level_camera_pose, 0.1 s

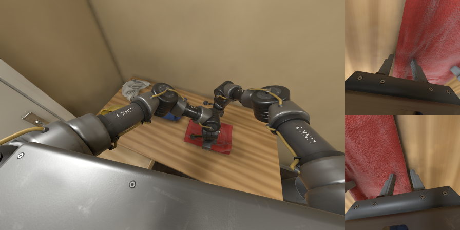R 283 710 428, -4 99 -10, 34 10 94, 41. L 219 710 251, 19 98 3, 32 -9 94, 47. Base. Head 12 56. Camera 1534, 0 83 56, 100 0 0
R571678357496599490534510594041 L555677313519598503532491594047 B500500500 E500500

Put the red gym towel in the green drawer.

R571679357 L554678313516599504533491594047 E500499
